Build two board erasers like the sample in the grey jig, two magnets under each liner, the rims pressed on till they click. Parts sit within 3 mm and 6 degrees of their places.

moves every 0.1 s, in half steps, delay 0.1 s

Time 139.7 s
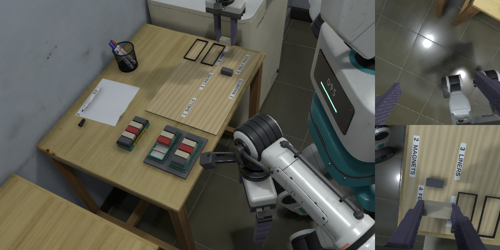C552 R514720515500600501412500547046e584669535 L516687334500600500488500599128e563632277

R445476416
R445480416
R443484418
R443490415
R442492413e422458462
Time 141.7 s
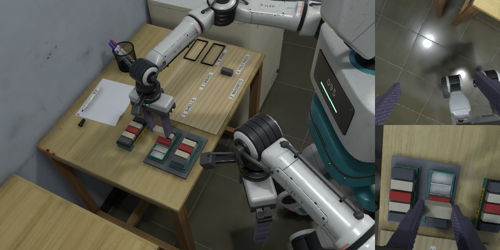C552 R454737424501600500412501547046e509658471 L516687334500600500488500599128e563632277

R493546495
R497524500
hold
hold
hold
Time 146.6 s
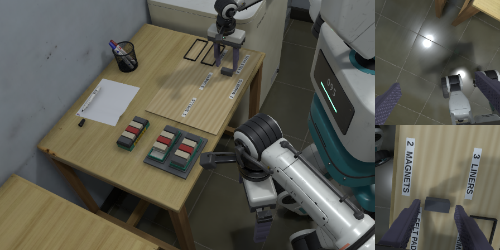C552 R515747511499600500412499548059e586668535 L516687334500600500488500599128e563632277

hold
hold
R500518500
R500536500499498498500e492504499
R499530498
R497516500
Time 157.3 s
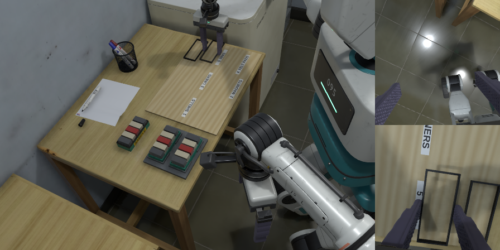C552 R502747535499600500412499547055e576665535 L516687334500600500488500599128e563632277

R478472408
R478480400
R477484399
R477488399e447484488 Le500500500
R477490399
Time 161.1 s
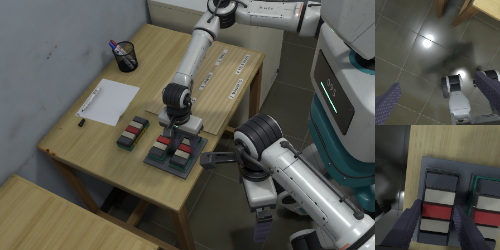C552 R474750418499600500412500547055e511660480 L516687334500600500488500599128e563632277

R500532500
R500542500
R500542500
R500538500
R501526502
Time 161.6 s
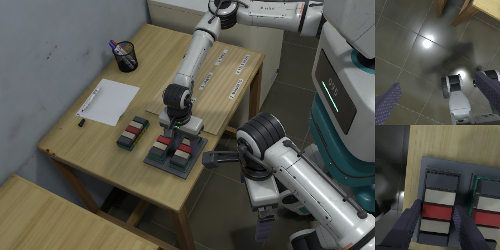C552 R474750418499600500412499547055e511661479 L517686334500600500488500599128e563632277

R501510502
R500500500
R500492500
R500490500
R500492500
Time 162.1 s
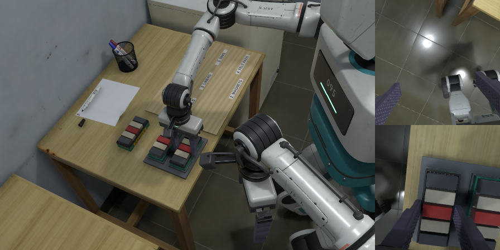C552 R474749418500600500412500547055e511660480 L516687334500600500488500599128e563632277

hold
hold
R500504500
R500508500500500500510
R500506500500500500509
hold
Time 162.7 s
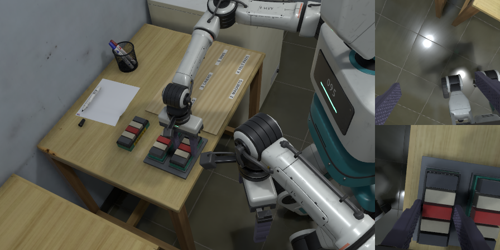C552 R474750418500600500412500547055e511660480 L516687334500600500488500599128e563632277

hold
R500498500
R500484500
R501468504
R503464533
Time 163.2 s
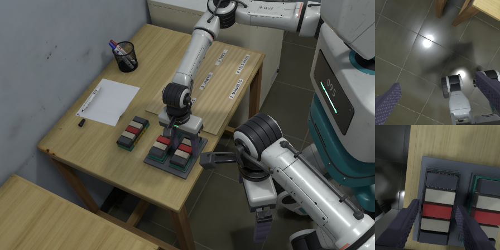C552 R474748418500600500412500547064e511660480 L516687334500600500488500599128e563632277

R505470568500500500504
R507480586e530480568
R507486596e537488573
R509490599e541494572
R508494601
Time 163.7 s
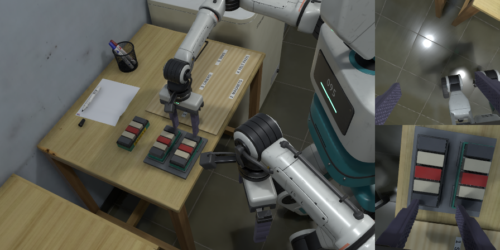C552 R475741436499600500412499547067e519655496 L516687334500600500488500599128e563632277

R508496601
R509498599
R509500599
R508500601
R508500601
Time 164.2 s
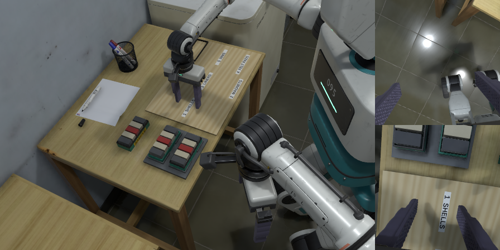C552 R478740464499600499412500547068e533656514 L516687334500600500488500599128e563632277

R506500599
R506502599502500499500
R508502601e541502526
R509504599
R506506599
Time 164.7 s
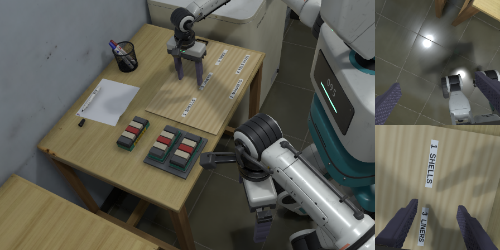C552 R480740492500600500412500547068e547658525 L516687334500600500488500599128e563632277

R508508601
R508508601
R508510598
R508510598
R506512599
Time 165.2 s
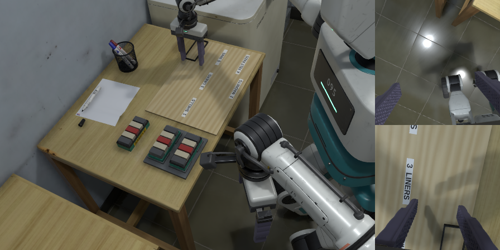C552 R483743523500600499412500547068e557662530 L516687334500600500488500599128e563632277

R508518598
R506524589
R506526579
R503528556
R502528534
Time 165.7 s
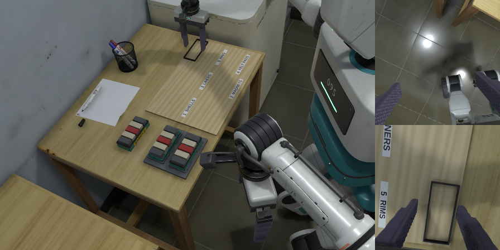C552 R485748546500600499412500547068e556663529 L516687334500600500488500599128e563632277

R500516516
hold
R500500500
hold
R500502500
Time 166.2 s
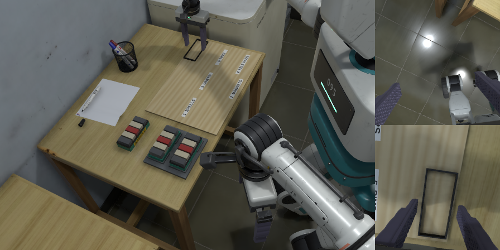C552 R485752551500600500412500547068e555664529 L516687334500600500488500599128e563632277

R502510499
R502520499
R502520499e492498496 Le502500499
R500514500
hold
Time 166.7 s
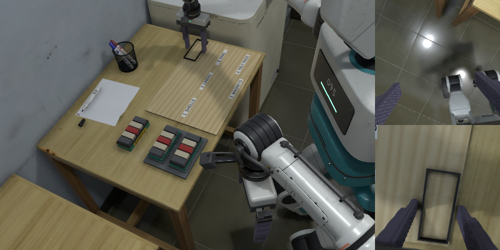C552 R485755550500600500412500547068e553664528 L516687334500600500488500599128e564632277

R500502500
R500502500500500500480
hold
hold
hold
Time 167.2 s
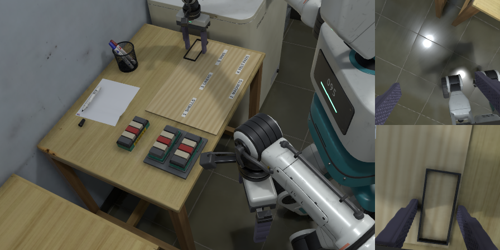C552 R486756550500600500412500547068e553665528 L516687334500600500488500599128e563632277

hold
hold
R498494497
R493472475
R488450449500500500504
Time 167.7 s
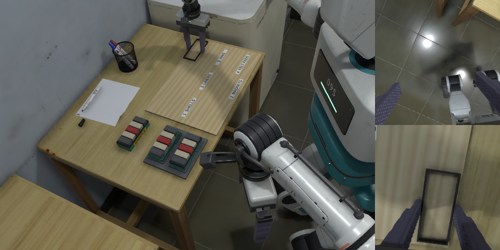C552 R485753548500600500412500547055e554664528 L516687334500600500488500599128e563632277

R483450427
R480462409
R476472402
R475478400
R477484399
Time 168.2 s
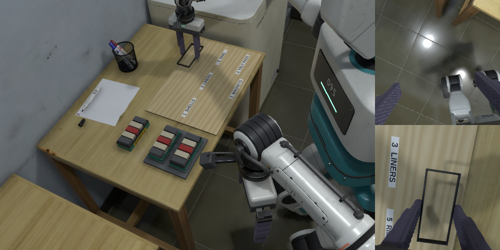C552 R479743526500600501412500547055e554661528 L516687334500600500488500599128e563632277

R475486397e464484480
R477488399
R475490397
R475494397
R475494397
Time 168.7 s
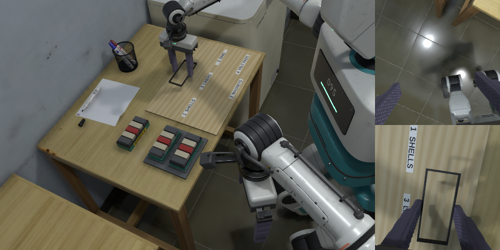C552 R472740495500600500412500547055e541658521 L516687334500600500488500599128e563632277

R477496399
R475496397e447490452
R475498397e448488447
R475500397
R477502399
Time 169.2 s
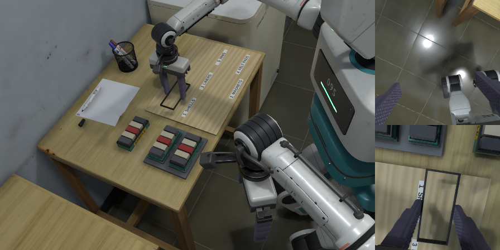C552 R465739466500600500412500547055e526656506 L516687334500600500488500599128e563632277

R477502399
R475504397
R474506399
R477510406
R479514415
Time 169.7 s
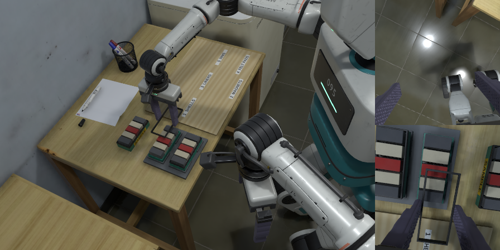C552 R458741438501600500412500547055e514657486 L516687334500600500488500599128e563632277

R485516435
R491518459
R495512481
hold
hold
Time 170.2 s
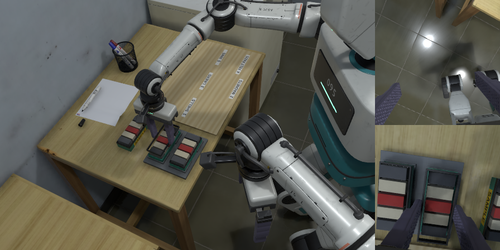C552 R456744428500600500412500547055e510660476 L516687334500600500488500599128e563632277

hold
hold
R500502500
R500504500
R500508500
R500512500
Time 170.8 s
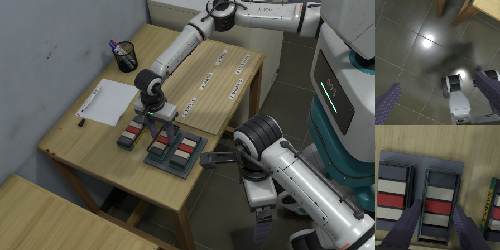C552 R456745428500600500412500547055e510661476 L516687334500600500488500599128e563632277

R500518500
R498520501
R498516501
R500510500
R500506500
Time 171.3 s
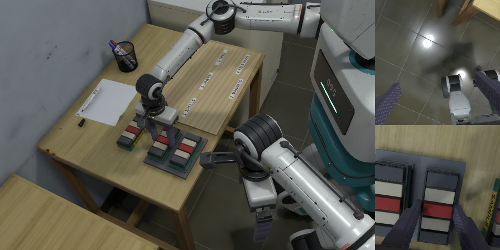C552 R456749428500600500412500547055e510663476 L516687334500600500488500599128e563632277

Re500492497
hold
hold
R500512500
R500524500
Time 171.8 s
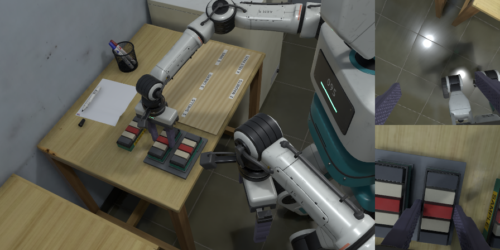C552 R456750428500600500412500547055e510662475 L516687334500600500488500599128e563632277

R500536500
R500546500
R500546500
R501542502
R501526502
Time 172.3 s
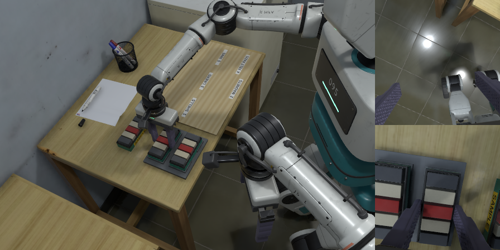C552 R455750428499600500412500547055e510663475 L517686334500600500488500599128e563632277

R501510502
R500498500
R500490500
R500488500
hold
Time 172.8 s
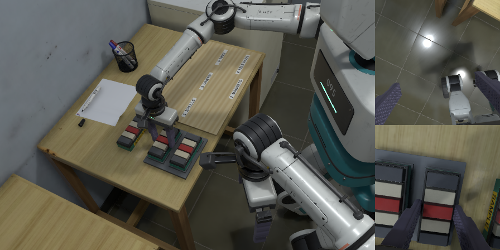C552 R456749428500600500412500547055e510662476 L516687334500600500488500599128e563632277

hold
hold
R500504500
R501510502500500500510
R501508502500500500509
hold
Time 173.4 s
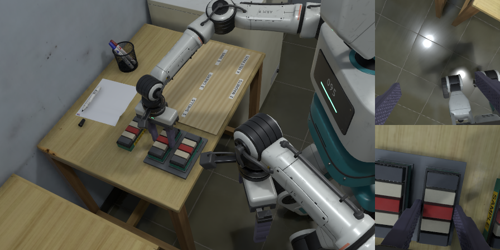C552 R456750428500600500412500547055e510662476 L516687334500600500488500599128e563632277

hold
R500498500
R500484500
R500464500
R502446499
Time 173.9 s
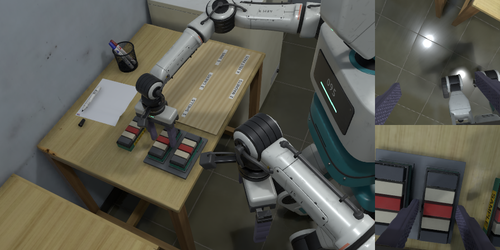C552 R456746428500600500412500547064e510660476 L516687334500600500488500599128e563632277

R503432498
R503422495
R508418494
R513418490
R516420485
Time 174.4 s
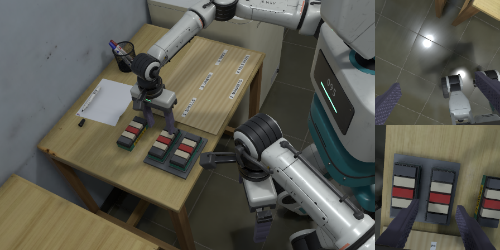C552 R457727427500600500412500547064e512652478 L516687334500600500488500599128e563632277

R526430477
R532446473
R527474476
R521500481
R513508490
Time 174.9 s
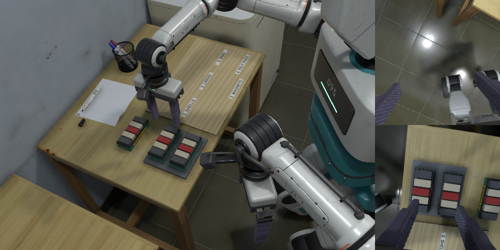C552 R464713420500600500412500547064e513644478 L516687334500600500488500599128e563632277

hold
hold
R500500500
hold
hold
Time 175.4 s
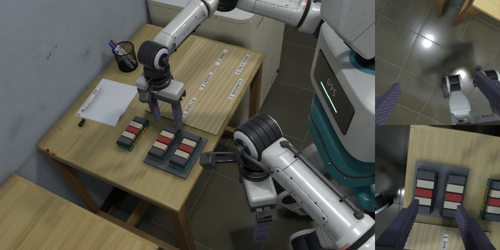C552 R465714420500600500412500547064e513644478 L516687334500600500488500599128e563632277

hold
hold
hold
hold
hold
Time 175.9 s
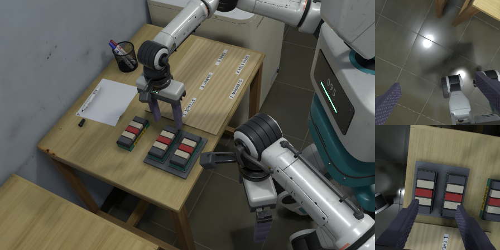C552 R465714420500600500412500547064e513644478 L516687334500600500488500599128e563632277

done
